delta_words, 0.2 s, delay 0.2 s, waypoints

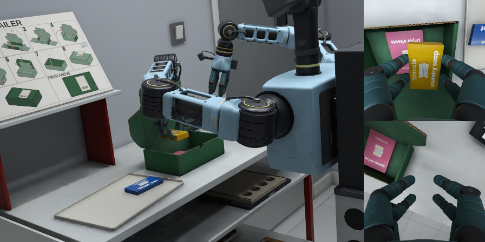R 89 360 1767, -25 97 7, 26 0 97, 28, tips 19 -22 131, 19 22 131, -19 22 131, -19 -23 131. L -74 439 1574, 0 100 -2, -70 -1 -71, 47, tips 19 33 131, 19 -30 131, -19 -31 131, -19 32 131. Base. Camera 1412, -3 25 97, 99 11 0

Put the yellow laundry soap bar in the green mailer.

R right 1 cw 1 open 1t500500500i500501500m500501500r500500500 L right 23 down 37 away 45 tipaway 1 ccw 2 close 14t500490498i500514497m500515497r500483496 B501500500
